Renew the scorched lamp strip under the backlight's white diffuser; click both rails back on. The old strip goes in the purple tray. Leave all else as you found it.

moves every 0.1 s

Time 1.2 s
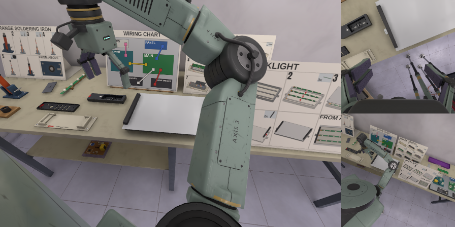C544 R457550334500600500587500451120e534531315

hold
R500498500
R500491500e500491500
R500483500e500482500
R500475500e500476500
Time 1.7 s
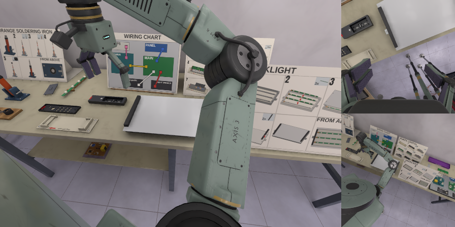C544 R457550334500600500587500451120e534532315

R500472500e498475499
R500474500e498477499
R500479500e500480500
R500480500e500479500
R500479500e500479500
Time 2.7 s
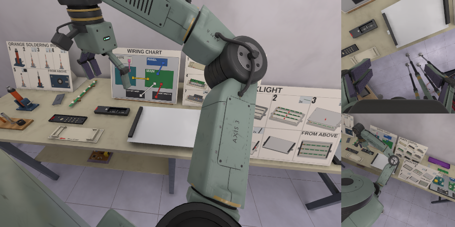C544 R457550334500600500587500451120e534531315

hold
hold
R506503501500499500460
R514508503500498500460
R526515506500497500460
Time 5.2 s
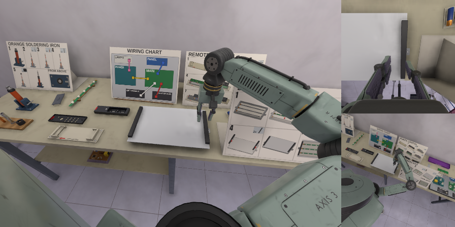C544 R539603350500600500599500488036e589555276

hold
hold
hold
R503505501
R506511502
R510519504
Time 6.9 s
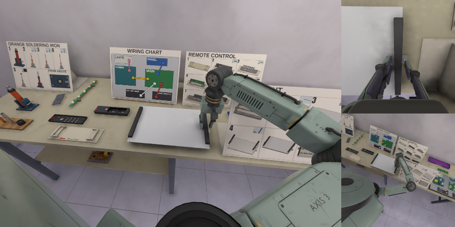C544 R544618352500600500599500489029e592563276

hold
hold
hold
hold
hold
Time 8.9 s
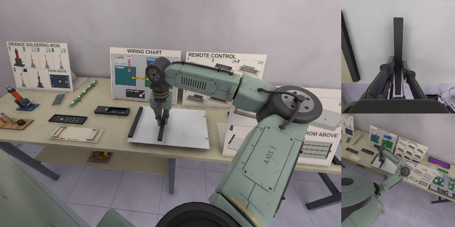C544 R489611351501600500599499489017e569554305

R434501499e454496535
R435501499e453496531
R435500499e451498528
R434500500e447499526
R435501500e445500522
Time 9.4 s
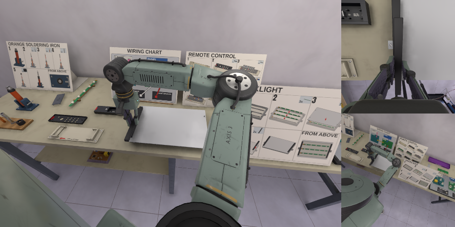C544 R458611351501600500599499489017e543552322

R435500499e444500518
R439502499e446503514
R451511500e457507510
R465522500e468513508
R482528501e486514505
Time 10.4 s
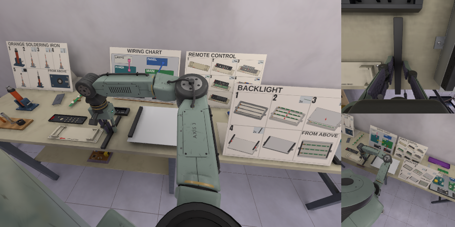C544 R429625351500600500599500489027e517559330

hold
hold
hold
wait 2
R500493500
R500484500
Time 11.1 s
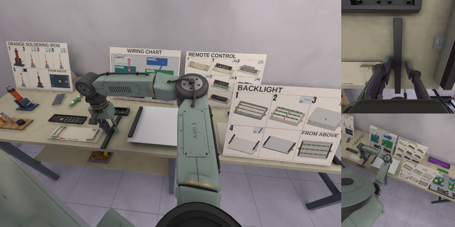C544 R429624351500600500599500489036e517559330

R503470501
R509462503e507482495
R526465510e520482493
R543475516e535487491
R554485519e543494490
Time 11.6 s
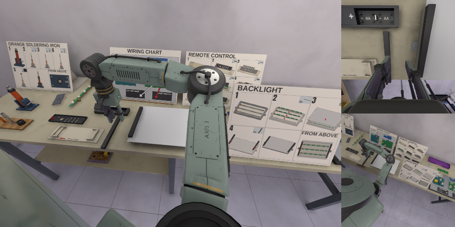C544 R442608356500600500599500489036e525552327

R554493519e542498489
R543503515
R530513511
R515520505
R505523502
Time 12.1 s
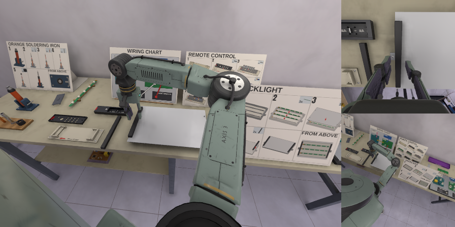C544 R458613361500600500599500489036e540554323

R500520500
R499514500500500500464
R500508500
hold
hold
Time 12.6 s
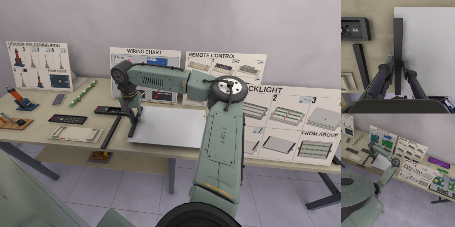C544 R458618361500600500599500489022e541557324

hold
hold
hold
hold
hold
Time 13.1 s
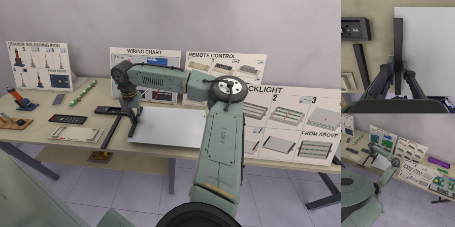C544 R458618361500600500599500489017e541557324

hold
R500494500e498493499
R500488499
R497480497
R491481493
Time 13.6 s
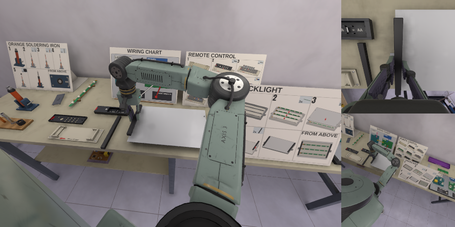C544 R457613361499600500599501489017e540554323

R475489482
R462500473e474495507
R461513471e473500508
R471522478e479505507
R484529488
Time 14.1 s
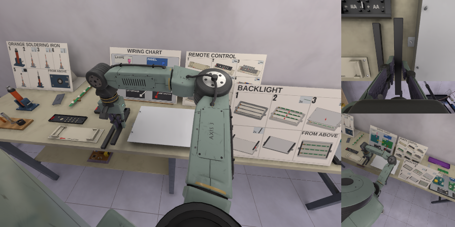C544 R442617349500600500599500489017e530553326

R494529496
R500522499500500500500
R500514500500500500519
R500506500
hold
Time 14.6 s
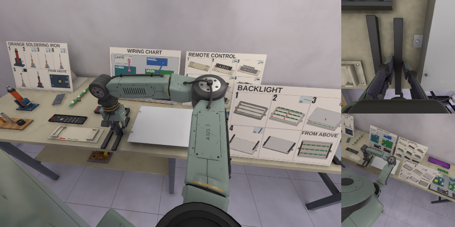C544 R441626349500600500599500489027e529558328

hold
hold
hold
R500499500
R500495500
R500488500
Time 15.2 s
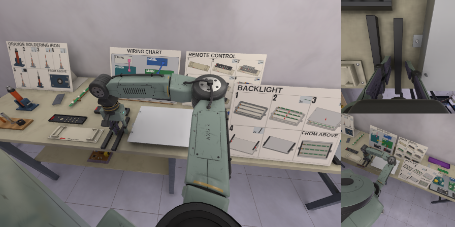C544 R441625349500600500599500489036e529558328

R500479500
R500472500e500484496
R500469500
R500472500
R500479501
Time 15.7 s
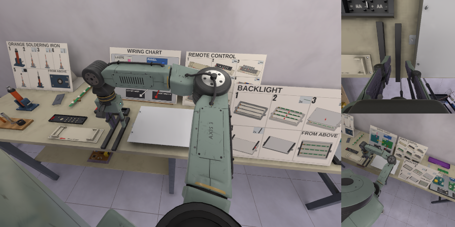C544 R441612349500600500599500489036e529552326

R500487500
R500494500
R500498500
hold
hold
B498499501
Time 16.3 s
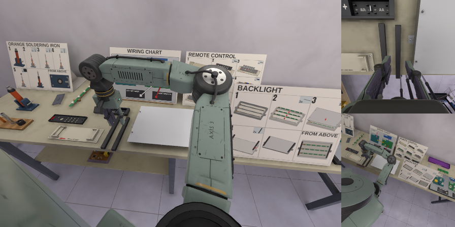C544 R441608349500600500599500489036e529551326

B491497505
B482494511
B471490518
B462486523
B454483528
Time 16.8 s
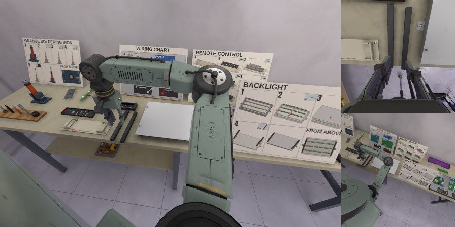C545 R441608349500600500599500489036e529551326

B448480532
B442478536
B437476538
B433475540
B432474542
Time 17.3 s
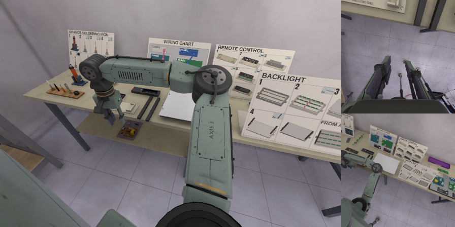C545 R441608349500600500599500489036e528550326

B434475541
B435474541
B437476539
B442478536
B449481531
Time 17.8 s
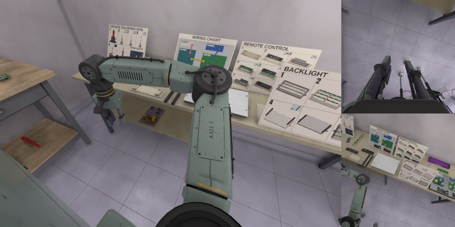C544 R441608349500600500599500489036e526551324

B456483527
B464487522
B473490517
B482494511
hold
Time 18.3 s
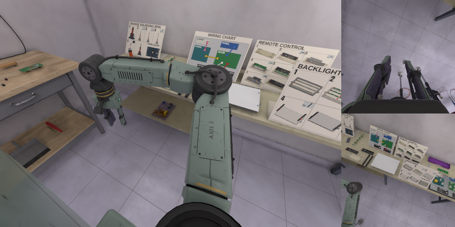C544 R441608349500600500599500489036e529550326

hold
hold
hold
hold
hold
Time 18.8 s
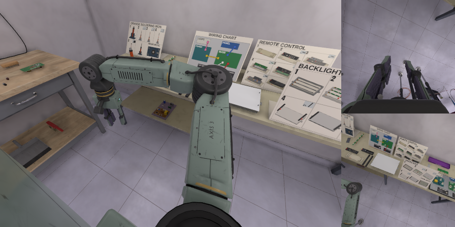C544 R441608349500600500599500489036e529551326

hold
R508501502501498498479
R518502504503496494500
R533504508506494490500
R544505511508492486500
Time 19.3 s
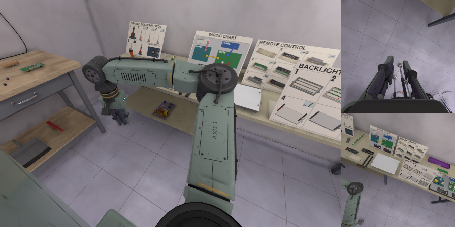C544 R451609351510599506599491495019e531549325

R555506514509489482500e518484489
R561507515510488480500e520481486
R566507516511487479500
R565507516511487479500e527498488
R565506517511487479500e528501488
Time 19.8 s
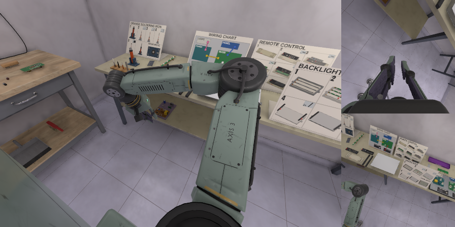C544 R483613359539587529589456511015e543543318

R564507516510488479500e526497486
R563506516511488479500e526494483
R564507516511487479500e530502483
R564507516511487479500e533507482
R562506516511487480500e533509480
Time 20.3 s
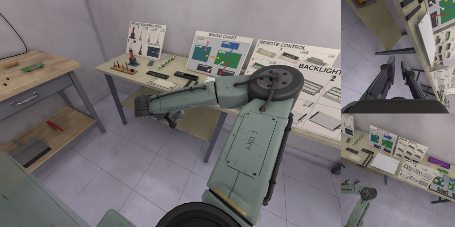C544 R516616367558561554564425518015e558543309

R562506516511487479500e533509478
R563506516511487479500e535513475
R562507515511487480500e537519472
R563507515511487480500e539524467
R564507516512487479500e541529462
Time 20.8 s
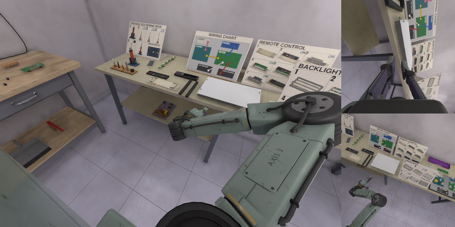C544 R549619375559527576528405512015e577551296

R562506516512487479500e539533458
R557506516510488481500e530526462
R550506517509489484500e523523467
R538506522506492490500e512519483
R528507526503496495500e504513497
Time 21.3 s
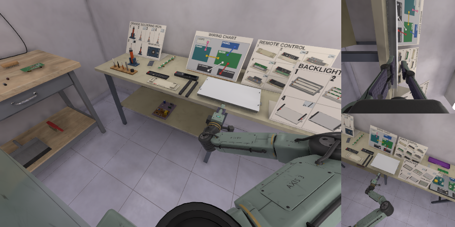C544 R573622383549501587501400501015e590564279

R519505529e498508507
R515504528e496506510
R513502525e496504509
R511501522e495502510
R509500518e496503508
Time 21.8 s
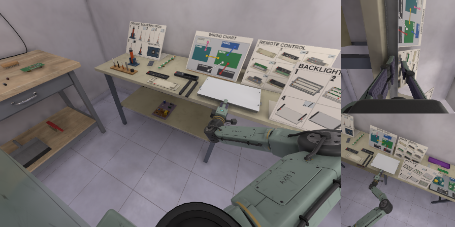C544 R581624397548499588499400500015e589567283

R506500514500500501485
R504500508
hold
hold
hold
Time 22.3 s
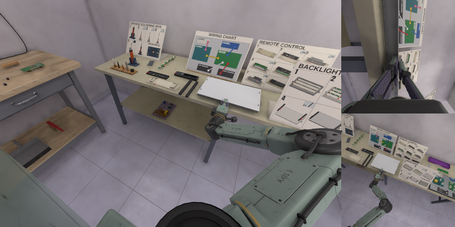C544 R583624400548500588500400500002e588568285

hold
R500500500500500500500
hold
hold
hold
R500495500501500499500
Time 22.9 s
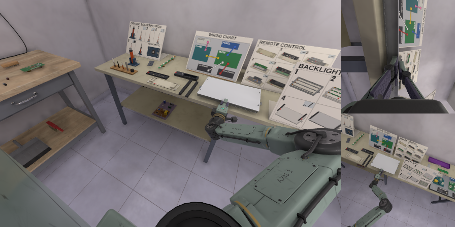C544 R583624400548500588500400500001e588568285

R500490500502500499500
R500482500503500499500
R497477501502500499500e499486498
R483478505e493486508
R467483511501500499500e489493517
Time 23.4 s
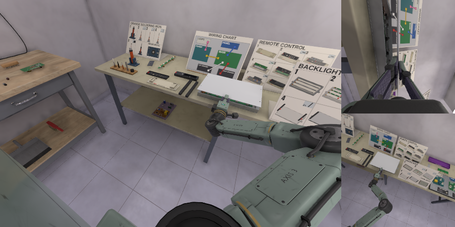C544 R581615401548498588499400498001e587563285

R453491516e485504526
R448497517e481510532
R445500518e477512535
R446500517e475510533
R445499518e472510533
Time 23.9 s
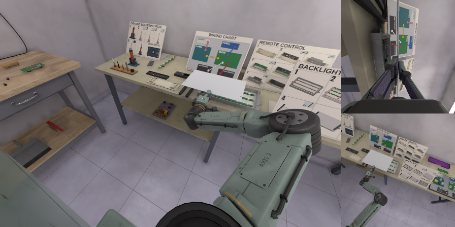C544 R557614408549498587499400498001e577566300

R446499518e470512532
R445499518e467512532
R445500517501499500500e467513529
R448499517e465512527
R446500517e462512526
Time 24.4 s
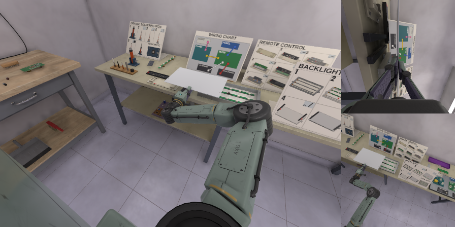C544 R527613419549498587499400498001e560572316

R445499518501499499500e457511526
R446500517e458512522
R445499517e456512520
R446500517e454510518
R448500517
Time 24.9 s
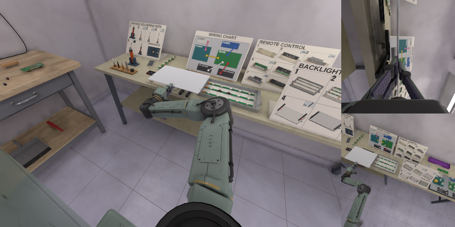C544 R499613428548497587498400498001e537578328

R452505515
R465514511
R479522506
R492523502e486512501
R498518501e493508500
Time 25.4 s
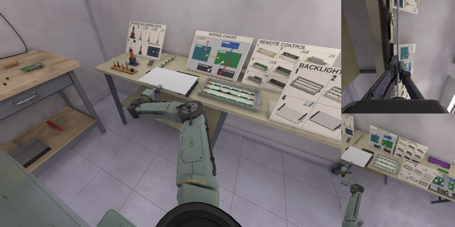C544 R484619433548497588499400497001e521586331

R500509500
hold
hold
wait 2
R500500500
R500502500
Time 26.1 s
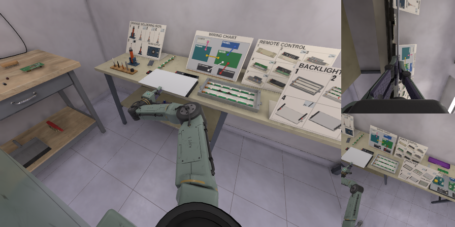C544 R484623433548497588499400498001e521587331

R500504500
R500505500
R500505500
R500505500
R500505500
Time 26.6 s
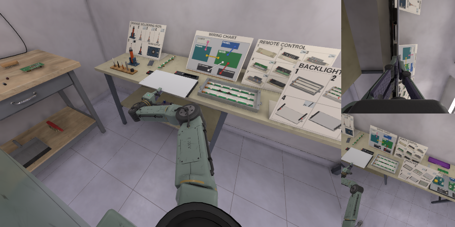C544 R484626433548497588499400497001e520589331

R500505500
R500499500
hold
hold
hold
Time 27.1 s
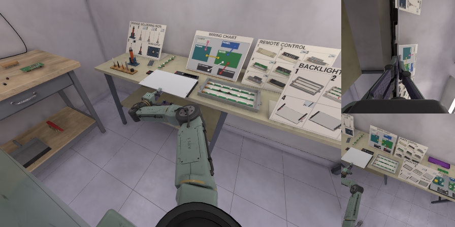C544 R484626433548497588499400497001e520589331

hold
hold
R501499500500500500512
hold
hold
hold
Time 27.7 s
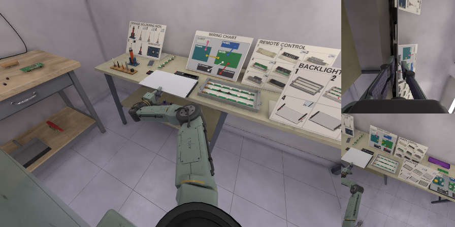C544 R484625433548497588499400497016e520589331

hold
hold
R498500497
R494500490
R490498482
R487493475
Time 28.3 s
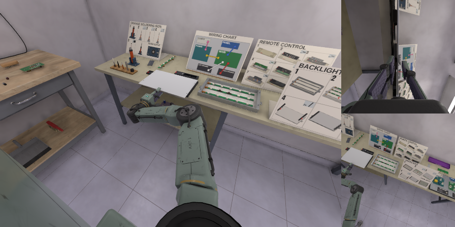C544 R482626430548497588499400497018e521588331

R487481473e504485501
R491462477499501501500
R503454476495501503512
R521465467488501507500
R535482458482500509500
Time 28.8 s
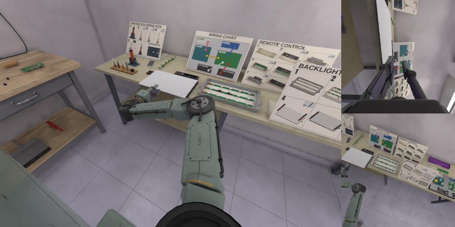C544 R481610415548507588503400506023e531577329

R542494453479500511500
R544499452478501511500e560485473
R544502452478501512500e556489469
R544502451478501512500e555493464
R545502450477501512500
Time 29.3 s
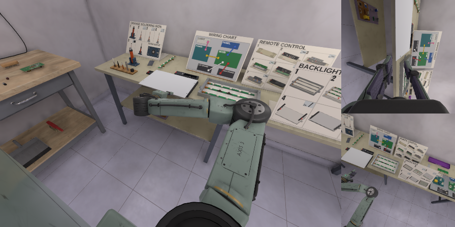C544 R503609390542548577523412542030e563571314

R544502450477501512500
R543502451478501512500
R544502450477501512500e543502449
R544502450477500512500e539490444
R543501450477501512500e533490444
